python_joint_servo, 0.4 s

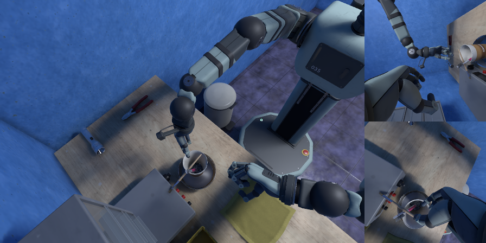R joints 120 0 -7 49 -27 -61 132, 672 -164 181, 30 64 -71, -19 -69 -70, 13, tips 13 21 105, 13 58 105, 6 37 62, -8 34 56. L joints 127 2 -4 58 -63 -7 -70, 675 27 318, 71 -36 -60, 22 93 -29, 21, tips 13 -16 91, 13 -63 92, 6 -37 62, -8 -34 55. Torso joints 768. Camera 810 54 896, -26 -39 -88, -72 69 -9
right.servo_j([2.098, -0.007, -0.128, 0.859, -0.469, -1.070, 2.300])
right.gripper.move(0.013)
right.move_thumb(0.013, 0.021, 0.105)
right.move_index(0.013, 0.058, 0.105)
right.move_middle(0.006, 0.037, 0.062)
right.move_ring(-0.008, 0.034, 0.056)
left.servo_j([2.219, 0.038, -0.066, 1.016, -1.098, -0.128, -1.227])
left.gripper.move(0.021)
left.move_thumb(0.013, -0.016, 0.091)
left.move_index(0.013, -0.063, 0.092)
left.move_middle(0.006, -0.037, 0.062)
left.move_ring(-0.008, -0.034, 0.055)
torso.move(0.768)

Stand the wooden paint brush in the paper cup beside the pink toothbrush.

right.servo_j([2.049, 0.027, -0.037, 0.809, -0.430, -1.120, 2.361])
right.move_thumb(0.012, 0.021, 0.105)
right.move_index(0.013, 0.057, 0.105)
right.move_middle(0.005, 0.037, 0.062)
left.servo_j([2.220, 0.038, -0.066, 1.018, -1.099, -0.127, -1.228])
left.gripper.move(0.022)
left.move_index(0.014, -0.062, 0.092)
